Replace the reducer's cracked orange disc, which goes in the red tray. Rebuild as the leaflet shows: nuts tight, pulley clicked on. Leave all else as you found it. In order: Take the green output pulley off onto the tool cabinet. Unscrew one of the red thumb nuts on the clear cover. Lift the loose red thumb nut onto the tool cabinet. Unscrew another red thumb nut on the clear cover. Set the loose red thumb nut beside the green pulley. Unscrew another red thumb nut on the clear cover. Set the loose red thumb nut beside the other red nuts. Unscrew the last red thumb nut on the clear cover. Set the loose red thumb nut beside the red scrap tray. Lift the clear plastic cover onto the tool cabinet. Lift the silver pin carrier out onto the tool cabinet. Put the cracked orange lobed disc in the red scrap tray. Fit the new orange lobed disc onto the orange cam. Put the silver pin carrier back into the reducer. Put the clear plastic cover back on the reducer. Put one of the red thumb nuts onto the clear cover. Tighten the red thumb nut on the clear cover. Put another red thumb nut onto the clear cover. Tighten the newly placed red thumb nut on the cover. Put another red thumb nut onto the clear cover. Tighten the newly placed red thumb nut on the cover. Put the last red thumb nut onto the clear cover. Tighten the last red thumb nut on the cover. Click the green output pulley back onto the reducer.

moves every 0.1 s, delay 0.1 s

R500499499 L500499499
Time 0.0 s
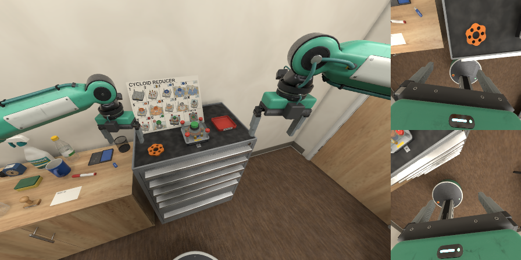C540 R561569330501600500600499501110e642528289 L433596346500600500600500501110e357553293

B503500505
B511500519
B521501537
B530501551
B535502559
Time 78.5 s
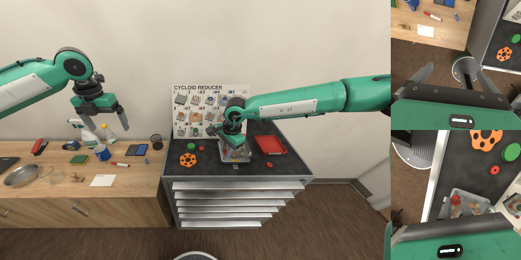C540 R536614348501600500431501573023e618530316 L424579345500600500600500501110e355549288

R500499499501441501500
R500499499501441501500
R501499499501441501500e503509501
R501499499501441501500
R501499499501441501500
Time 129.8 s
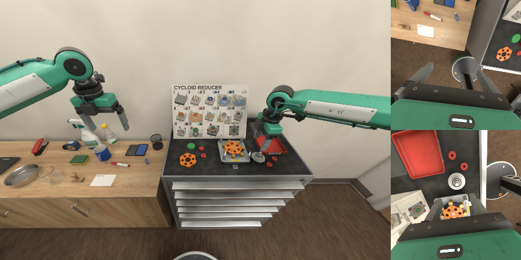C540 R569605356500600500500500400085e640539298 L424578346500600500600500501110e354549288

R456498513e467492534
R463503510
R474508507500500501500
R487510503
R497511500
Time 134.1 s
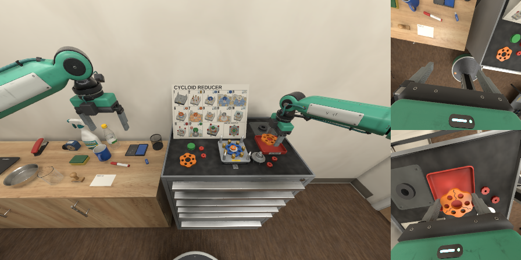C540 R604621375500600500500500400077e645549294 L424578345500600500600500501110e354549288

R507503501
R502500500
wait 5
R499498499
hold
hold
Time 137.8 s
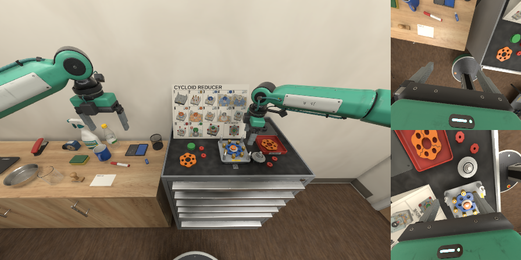C540 R559607366500600500483500401086e628537310 L424578346500600500600500501110e355549288

R438500484500505501500
R439502484500506501500e459495527
R440504483499506501500e455495526
R441508484499505501500
R444513485500505500500
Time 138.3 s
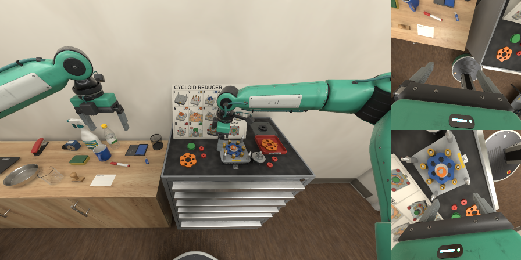C540 R525609358500600500473500404086e605534324 L424578345500600500600500501110e355549288

R448519486500505500500
R453523488500505501500
R463526490500504501500
R474526492501503501500e472513510
R487522495501502501500e483510506
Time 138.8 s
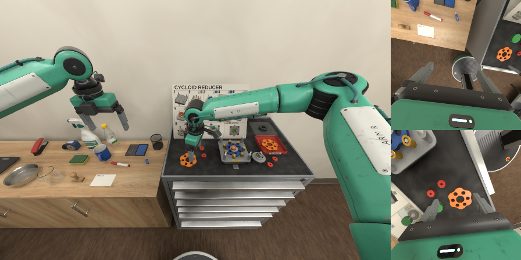C540 R500621352501600499465500406086e585540333 L424578345500600500600500501110e355548288

R495516497
R500510498
R501504499500501500500
hold
hold
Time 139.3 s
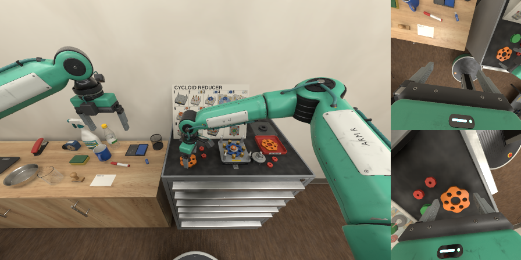C540 R497628351500600500463500407086e582543334 L424579345500600500600500501110e355549288

hold
hold
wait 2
R502499499
R503499499
hold
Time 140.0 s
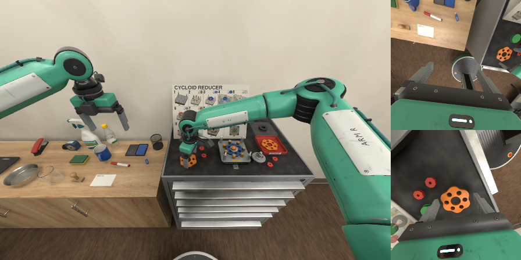C540 R497628351500600500463500407086e582543334 L424579345500600500600500501110e355549288

hold
hold
R501507501
R501514502
R501513501
R501507499
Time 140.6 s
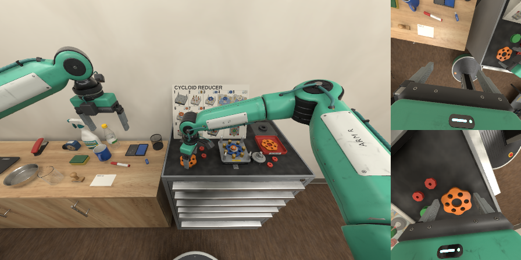C540 R498632352501600500463500407086e582545334 L424579345500600500600500501110e355549288

hold
hold
hold
R501499500500499500474
hold
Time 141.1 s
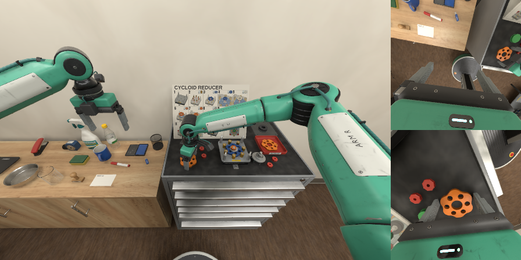C540 R498633352500600500463500407082e582546334 L424579345500600500600500501110e355549288

R501499499
hold
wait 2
R501490499
R502480499
R507475500500498501500
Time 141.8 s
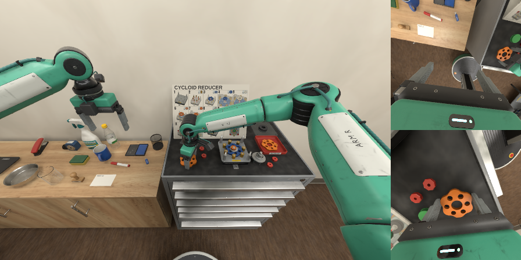C540 R498630352501600500463500407077e583544334 L424579345500600500600500501110e355549288

R513474501500495500500
R525471504500494500500
R536470506500493500500
R543471507500492500500e536487485
R545475507500492500500e537489483
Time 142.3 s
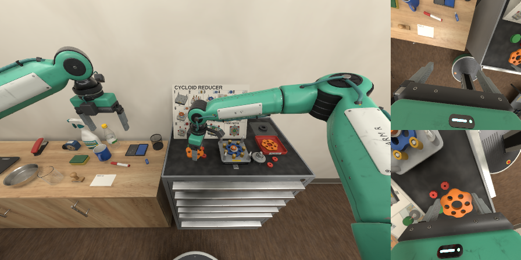C540 R510616354500600500473500404077e598536328 L424579345500600500600500501110e355549288

R545480507500492500500e537494482
R546485508500492500500
R547491508500493499500
R549496508501493499500
R548500508501493500500
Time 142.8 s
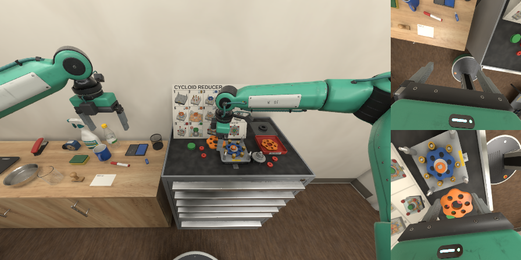C540 R535607359500600500488500401077e618536317 L424578345500600500600500501110e355549288

R543504507500493500500e526506483
R532513505500494500500
R520519503500495500500
R510520501500497499500
R503515500
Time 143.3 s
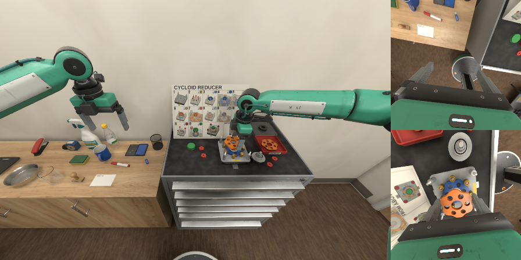C540 R552614362500600499499499400077e627541312 L424578346500600500600500501110e355549288

R500508499501499500500
hold
hold
hold
hold
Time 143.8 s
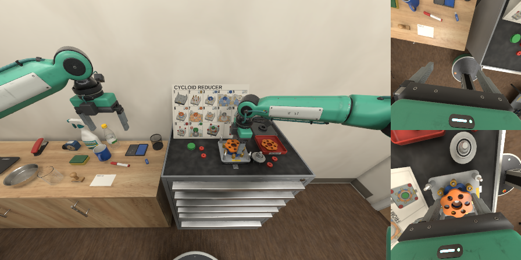C540 R552617362500600500501500400077e627542312 L424578345500600500600500501110e355549288

hold
R499499499
hold
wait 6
R502500499
R502502498
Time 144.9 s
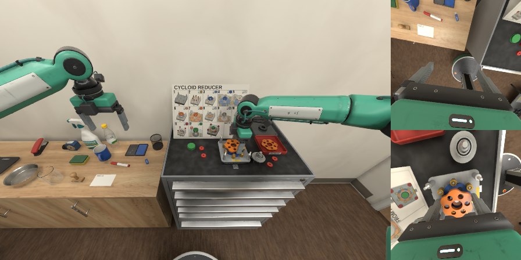C540 R552617362500600500501500400077e627542312 L424578345500600500600500501110e355549288

R501503498
R501504499
R501505499
R500505499
R500505499
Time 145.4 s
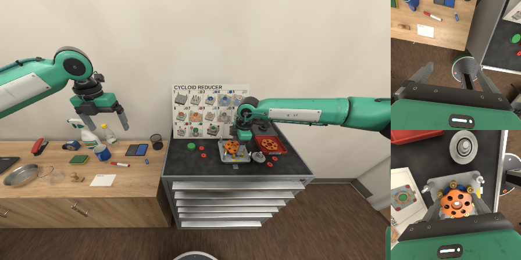C540 R553620362500600500501500400077e628543312 L424578345500600500600500501110e355549288

R500504498
R500502498
hold
hold
R501501499500500500510
R501499499500500500508
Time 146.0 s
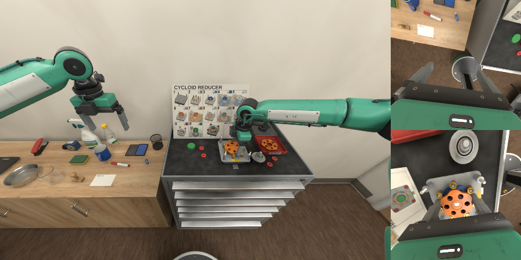C540 R553621362500600500501500400077e627544312 L424578346500600500600500501110e355549288

hold
R500495498500501500500
R500486498
R501476499
R505472498e503487494
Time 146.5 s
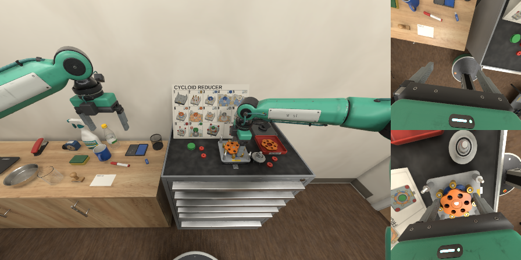C540 R553617362500600500500500400085e628542311 L424578345500600500600500501110e355549288

R511472495500500500460
R526479491500500500460
R540486486500500500460
R548493483500500500470
R547499483e529508467
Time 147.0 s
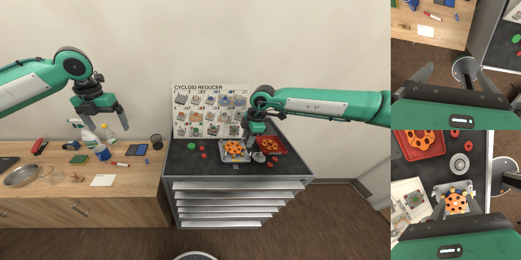C540 R566606357500600500500500400035e640540298 L424578345500600500600500501110e355549288

R535508488e519508477
R520514493e510507488
R508518497
R502517499
R500510499
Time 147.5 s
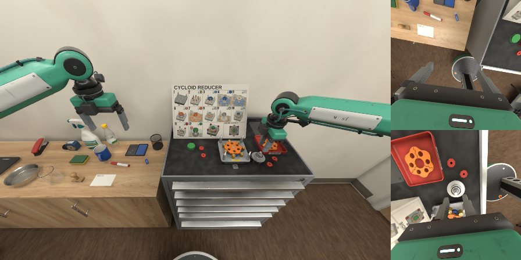C540 R579613353500600500500500400034e646544291 L424578346500600500600500501110e355549288

R500503498
hold
hold
hold
R499508499
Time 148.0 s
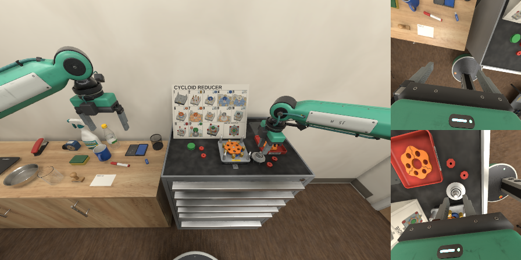C540 R579615353500600500500500400034e646544291 L424578346500600500600500501110e355549288

R500516498
R500518498
R500515498
R500509499
R500504499
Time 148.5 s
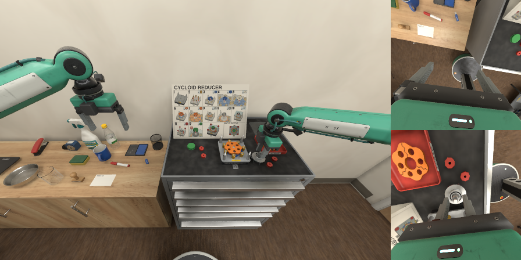C540 R579622353500600500500500400034e646547292 L424578346500600500600500501110e354549288

R500501499
hold
R500499498500500500475
hold
R500499499
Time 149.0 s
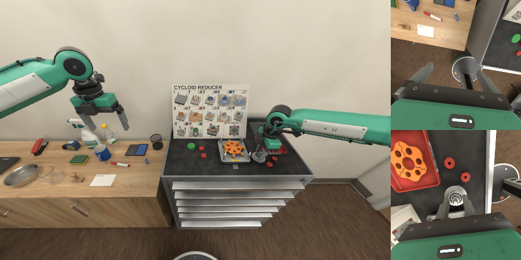C540 R579623353500600500500500400019e646548293 L424578346500600500600500501110e355549288

hold
hold
hold
R500489499
R499477499e499490499
R495464501e496483501
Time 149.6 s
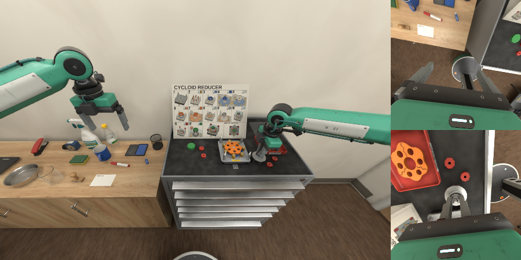C540 R578619353500600500500500400019e646546292 L424578346500600499600500501110e354549288

R490455502
R486455503
R483462504
R476475507
R467487509
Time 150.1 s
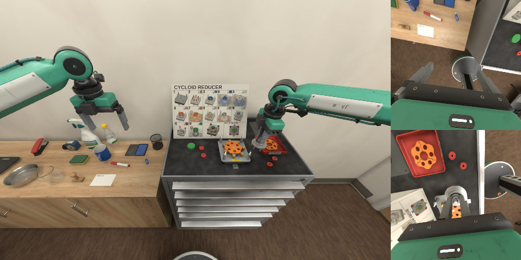C540 R570599356500600500500500400019e641537297 L424578346500600500600500501110e355549288

R459498511e470490531
R455506512e467493533
R463513509e472501528
R475517506e481505519
R489518502
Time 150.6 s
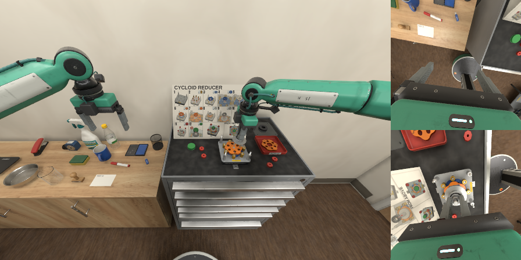C540 R551603361501600499500499400019e627535311 L424579345500600499600500501110e355549288

R497514500
R501508499
hold
R500499499
hold
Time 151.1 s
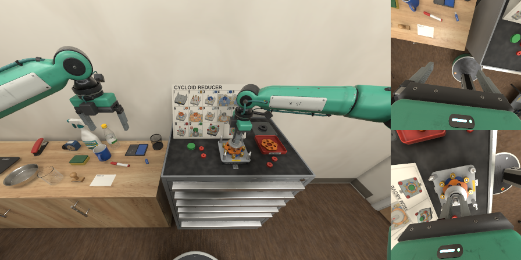C540 R549608362500600500500500400019e626537312 L424578345500600500600500501110e355549288

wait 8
R501499498
R502500498
R502501499
R502503499
R501505499
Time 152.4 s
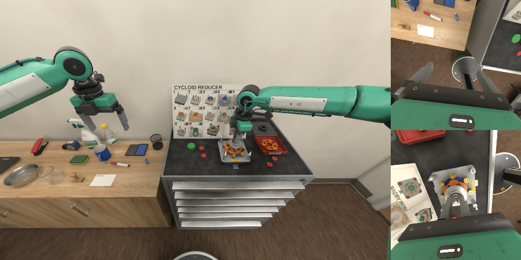C540 R550608362500600500500500400019e626538312 L424578345500600500600500501110e355549288

R501505498
R500504498
R500505499
R500505499
R501504499
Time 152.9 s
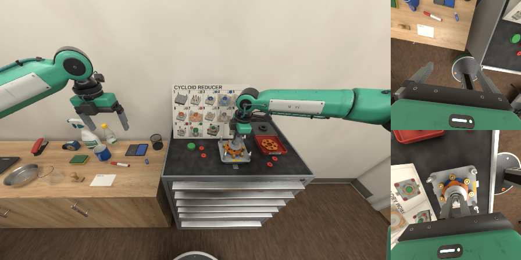C540 R550612362500600500500500400019e626539312 L424578345500600500600500501110e355549288

R501504499
R500504499
R500504499
R500503499
hold
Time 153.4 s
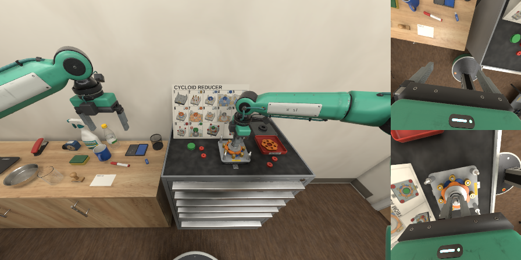C540 R550614362500600500500500400019e626540313 L424578345500600500600500501110e355549288

hold
hold
R501500498500499500515
R501499499
hold
R500496499
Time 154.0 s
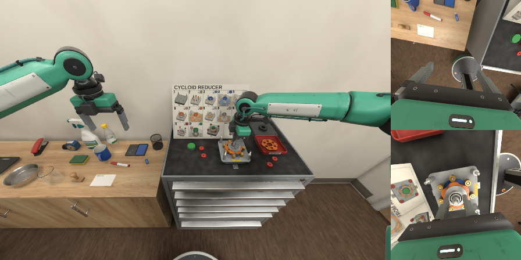C540 R550614362500600500501500400034e626540313 L424578346500600500600500501110e355549288

R500488498
R501480499
R504479502
R509482506e502492496
R519490515e504497496
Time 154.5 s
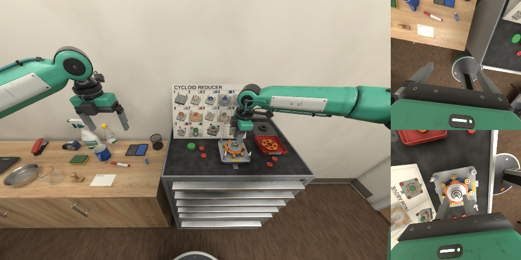C540 R551607363500600500501500400034e627538312 L424578345500600500600500501110e355549288

R530497524500501500530e506504496
R539504532e506508497
R543508536e504509499
R545509538
R545510538501499500500
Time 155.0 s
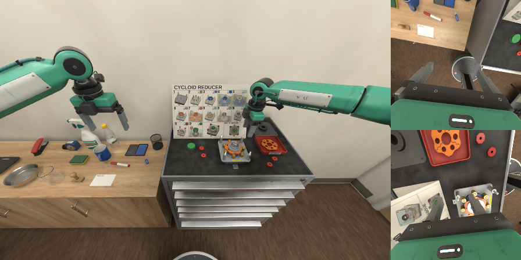C540 R570607379500600499500499400064e629539309 L424578346500600500600500501110e355549288

R545510538
R545510538
R545510538
R544510537
R540510534
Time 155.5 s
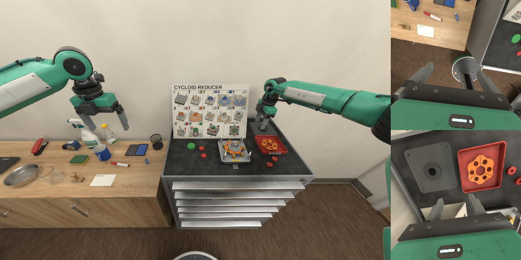C540 R597614402499600499501499400064e626548314 L424578345500600500600500501110e354549288

R536510530
R526515522
R516520514
R508520506
R502516501
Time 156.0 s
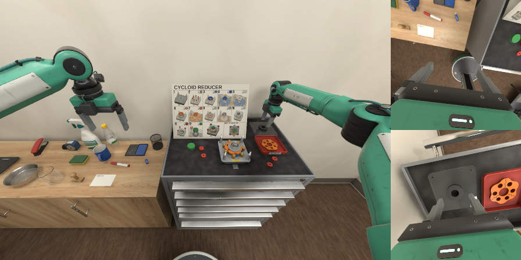C540 R610623412499600499501499400064e618555320 L424578345500600500600500501110e354549288

R500509499
hold
R500500499
hold
hold
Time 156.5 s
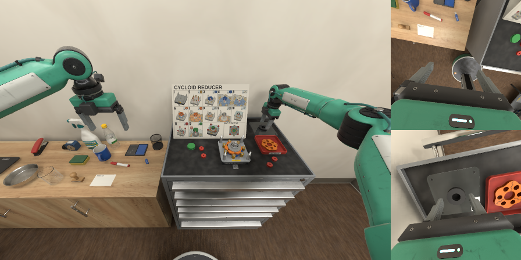C540 R610625413500600500501500400064e618557321 L424578345500600500600500501110e355549288

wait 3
R499498497
hold
R500499498
hold
hold
R500505498
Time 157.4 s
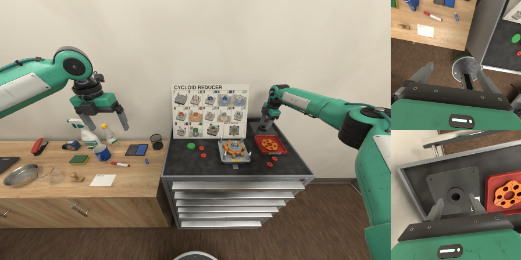C540 R610625412500600500501500400064e618557321 L424578345500600500600500501110e354549288

R500510498
R501511499
R500508499
R500505499
R500502498
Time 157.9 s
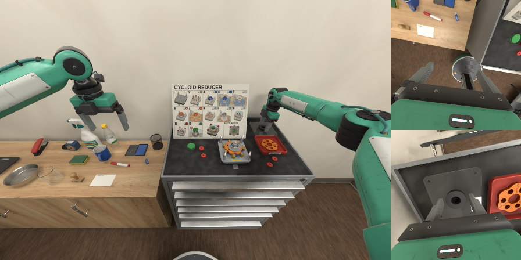C540 R610630412500600500501500400064e618559321 L424578345500600500600500501110e354549288

hold
hold
R500499499500500500476
Re493498504
hold
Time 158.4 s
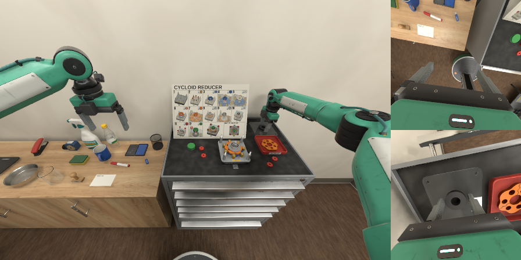C540 R610631413500600500501500400051e618559321 L424578345500600500600500501110e354548288

hold
hold
hold
R500488499
R500477498
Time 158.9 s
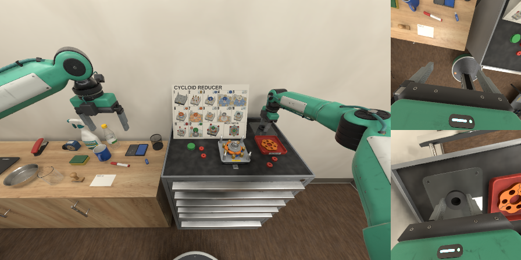C540 R610629412500600500501500400051e618558321 L424579345500600500600500501110e354549288

R499471493
R496470486
R492470474
R485471462
R479473456
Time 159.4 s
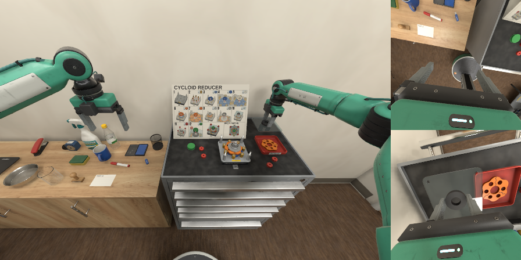C540 R606615402500600500501500400051e628548312 L424579345500600499600500501110e354549287

R473474454
R466480455
R461486458
R456490461e502490495
R451491463e497489500
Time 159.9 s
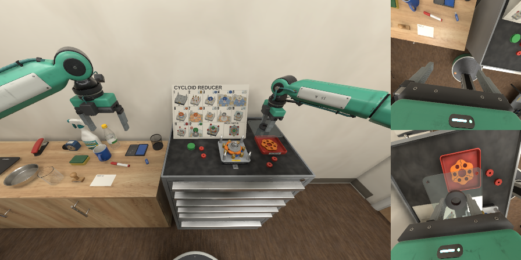C540 R587606380500600500501500400051e637542302 L424579345500600500600500501110e354549288

R448491466e492491506
R446491470e486491512
R445494473e481492517
R447496477e478492519
R457501483
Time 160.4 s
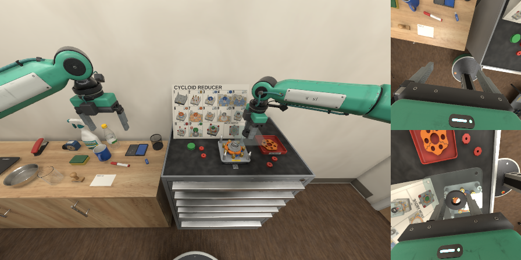C540 R559602365500600500500500400051e630536308 L424578346500600500600500501110e355549288

R469506488
R484510493
R495512497
R500508498
hold
